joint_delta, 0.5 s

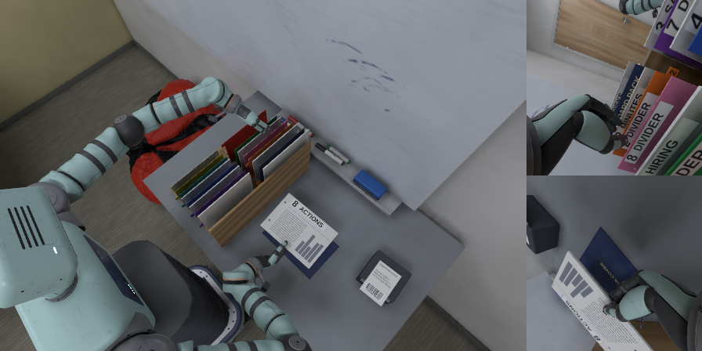R joints 59 51 -99 117 10 -97 -38, 485 -184 848, 98 3 20, 21 -5 -98, 0, tips 13 35 104, 18 45 105, 1 44 105. L joints 75 39 -50 48 140 -66 -73, 683 117 991, 40 -32 -86, 0 94 -35, 15, tips 12 -25 104, 18 -52 105, 3 -53 105. Torso joints 251. Base. Camera 308 -381 1872, 26 37 -89, 73 -68 -8

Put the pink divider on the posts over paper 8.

R501496503499523491487500t502530483i499479489m502491495 L489488504492494507485501t500500500i500500500m500500499 B500500500
